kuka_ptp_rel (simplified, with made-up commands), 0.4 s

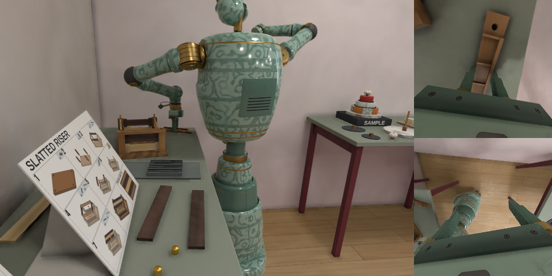R joints 166 63 -147 119 -96 106 -172, 361 -343 372, 0 -1 -100, -1 -100 1, 110. L joints 70 45 -102 112 86 -84 152, 367 191 16, 0 0 -100, 81 -59 0, 34. Torso joints 379. Base. Camera -1150 740 485, 85 -43 -31, -44 -90 4

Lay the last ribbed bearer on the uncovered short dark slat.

L: PTP_REL {A1 0.91, A2 0.34, A3 0.15, A4 0.99, A5 1.12, A6 -0.93, A7 0.57}
L: GRIP(0.0)
